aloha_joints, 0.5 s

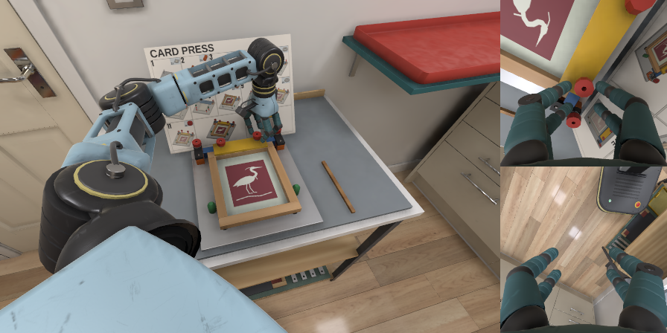R joints 142 91 -132 133 97 -98 -54, 336 -324 153, 0 0 -100, -13 99 0, 70, tips 19 -43 131, 19 43 131, -19 43 131, -19 -43 131. L joints 55 66 -49 90 -104 98 108, 486 407 83, 0 0 -100, 1 100 0, 32, tips 19 24 131, 19 -24 131, -19 -24 131, -19 24 131. Torso joints 638. Base. Head 46 50. Camera 106 56 534, 44 47 -77, 72 -69 0
[0.964, 1.145, -0.856, 1.574, -1.808, 1.718, 1.886, 0.29, 0.019, 0.024, 0.131, 0.019, -0.024, 0.131, -0.019, -0.024, 0.131, -0.019, 0.024, 0.131, 2.480, 1.585, -2.300, 2.326, 1.691, -1.707, -0.944, 0.63, 0.019, -0.043, 0.131, 0.019, 0.043, 0.131, -0.019, 0.043, 0.131, -0.019, -0.043, 0.131, 0.638, 0.000, 0.000, 0.000, 0.811, 0.872]

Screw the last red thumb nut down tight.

[0.900, 1.185, -0.789, 1.587, -1.807, 1.718, 2.897, 0.28, 0.019, 0.024, 0.131, 0.019, -0.024, 0.131, -0.019, -0.023, 0.130, -0.019, 0.023, 0.131, 2.479, 1.584, -2.300, 2.326, 1.691, -1.707, -0.945, 0.63, 0.019, -0.043, 0.131, 0.019, 0.043, 0.131, -0.019, 0.043, 0.131, -0.019, -0.043, 0.131, 0.638, 0.000, 0.000, 0.000, 0.810, 0.872]
